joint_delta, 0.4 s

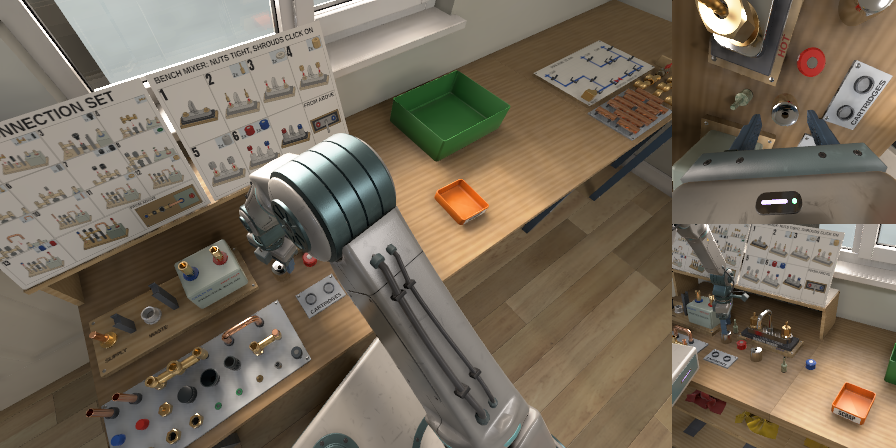R joints -82 50 0 97 0 32 73, 135 535 65, 0 1 -100, 16 -99 -1, 66. Torso joints 589. Base. Head 41 58. Camera -25 196 797, 40 35 -85, 66 -75 0

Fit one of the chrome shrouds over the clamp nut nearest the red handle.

R523508534501452494393500 B500500500 E500500
